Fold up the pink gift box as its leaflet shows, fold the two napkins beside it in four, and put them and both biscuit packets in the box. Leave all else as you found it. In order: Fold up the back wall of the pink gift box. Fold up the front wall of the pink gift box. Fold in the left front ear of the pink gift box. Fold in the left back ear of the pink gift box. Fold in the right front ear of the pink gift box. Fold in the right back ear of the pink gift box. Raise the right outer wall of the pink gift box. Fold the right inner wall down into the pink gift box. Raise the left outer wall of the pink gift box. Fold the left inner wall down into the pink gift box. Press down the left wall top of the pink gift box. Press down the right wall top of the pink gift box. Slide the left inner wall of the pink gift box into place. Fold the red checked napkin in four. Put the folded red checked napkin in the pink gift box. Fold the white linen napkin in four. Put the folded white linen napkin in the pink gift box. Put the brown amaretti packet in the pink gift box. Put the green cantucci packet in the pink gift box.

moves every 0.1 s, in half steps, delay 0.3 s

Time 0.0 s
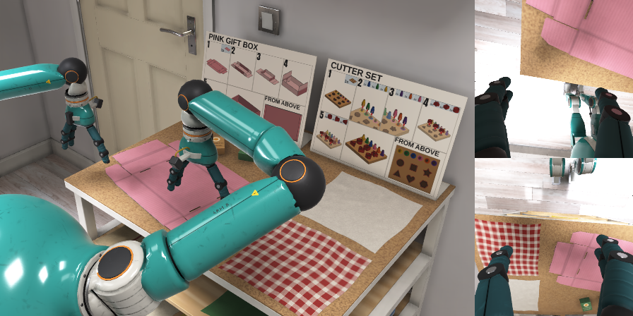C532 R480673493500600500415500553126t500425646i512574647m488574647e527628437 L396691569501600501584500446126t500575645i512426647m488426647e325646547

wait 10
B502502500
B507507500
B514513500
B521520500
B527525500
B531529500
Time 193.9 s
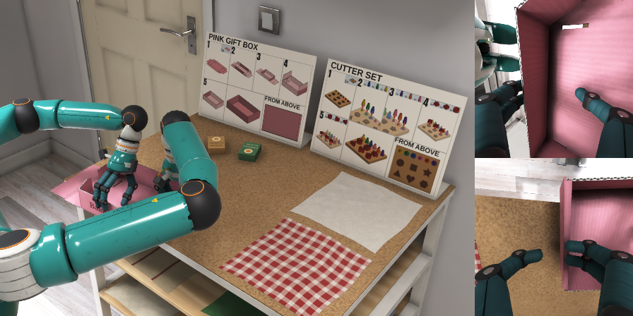C532 R464705524499600501414499552031t500476629i512524632m488524632e482651451 L419714537475589461549546574067t500541642i512458644m488458644e359665568

R495496505502480500500i500507501m500506501 Lt500507501
R493498505500478500500t500504498i500498496m500498496
R491498508500476502500t500497500i500499497m500499497 Li500503499
R490498510502474502500i500497497 Lm500503499
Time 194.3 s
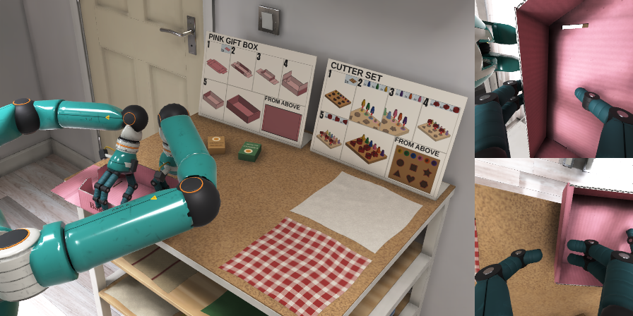C532 R463701525500600502408499540034t500475629i512526633m488527633e482650452 L419714537475589461549546574067t500541642i512457645m488458644e359665568

R488500513502472500500t500494501i500501499m500501499 Li500503499
R486500513502470500500i500502500m500502500 Lt500507501
R485498515502468502500t500497500i500503500m500503500
R483500516502466502500t500498500e495494513
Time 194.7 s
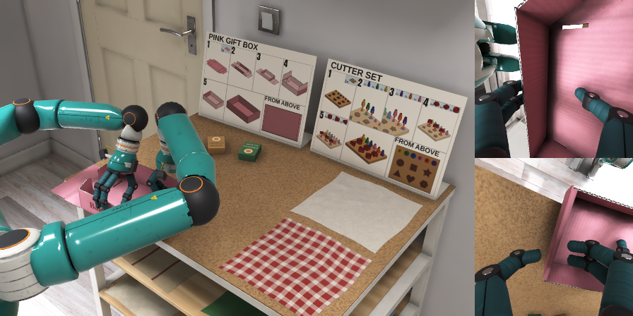C532 R461701527499600503402499522036t500473629i512526630m488526630e482650453 L419714537475589461549546574067t500541642i512458644m488458644e359665568

R481502516502466502500t500497500i500503500m500503500e493494514 Li500504499
R481502516502464500500t500497500i500503500m500503500e493500516
R479502518502462500500t500497501i500503501m500503501e493510518 Lt500508501m500504500
R477504519502462502500t500497502i500503502m500503502e493512518
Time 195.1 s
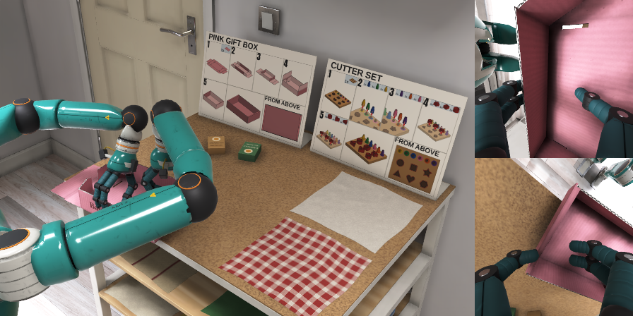C532 R457700530498600504400498497042t500470629i512529630m488529630e480650456 L419714537475589461549546574067t500541642i512458644m488458644e359665568

R476506521502462502500t500497503i500504504m500504504e491504518
R476508521504464501500 Li500503500
R476512521502464502500t500498503i500503504m500503504 Lm500503499
R479514518502464502500
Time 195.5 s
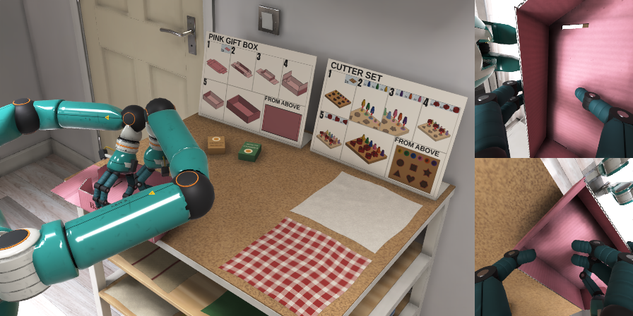C532 R452701533496600505405498469050t500466631i512533632m488533632e479651460 L419714537475589461549546574067t500542642i512458644m488458644e359666568

R484514513502466500500t500498504i500502504m500502504
R488516511502470500500t500498503
R493516507502472502500 Li500504500
R497518505502474502500
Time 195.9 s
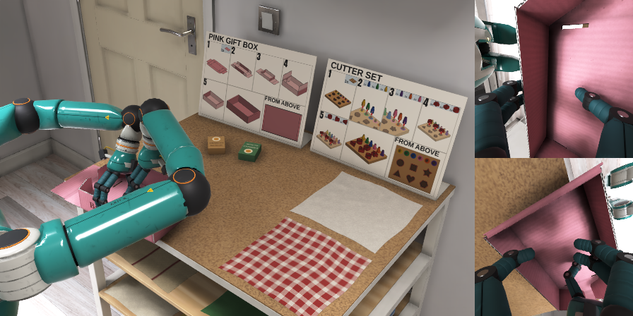C532 R447703537494600505417498444056t500464634i512537636m488537636e477653464 L419714537475589461549546574067t500541642i512458644m488458644e359665568

R500522502502476500500t500499500
R500526500502478500500
R502530500502478502500 Lm500503500
R502530502500482502500
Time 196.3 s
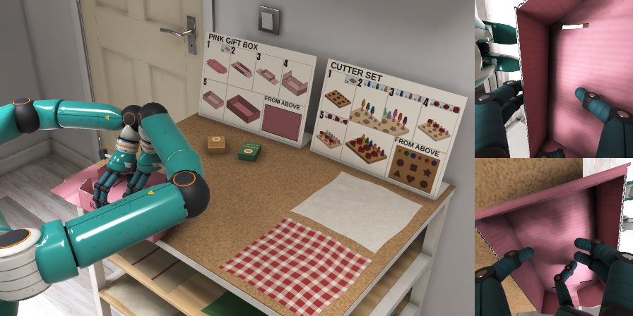C532 R445706538493600505430499428059t500462637i512538639m488538639e476655466 L419714537475589461549546574067t500542642i512458644m488458644e359665568

R502532502500484500500
R500534502502488500500
R500534500
R500522500500498500500
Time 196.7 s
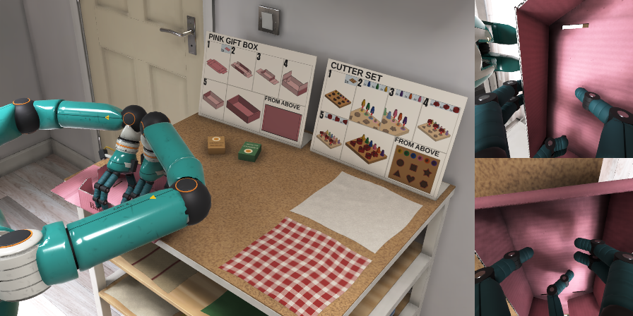C532 R446713538492600505442499418060t500461637i512538639m488538639e477659465 L419714537475589461549546574067t500542642i512458644m488458644e359665568

Li500503500m500504500
hold
hold
R502506502
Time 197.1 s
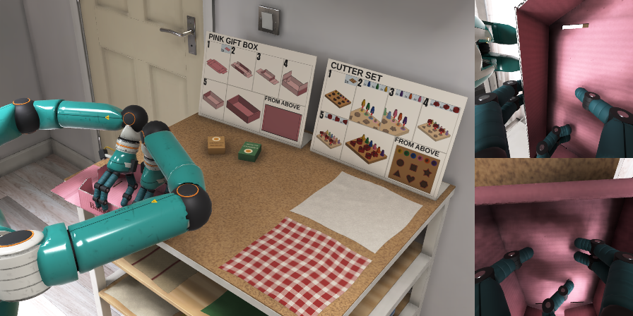C532 R445718538492599505446500416060t500461637i512538639m488538639e477663465 L419714537475589461549546574067t500542642i512458644m488458644e359665568

R500514502
R500520502
R500522502
R500526502 Lm500503500
R500526502t500500501
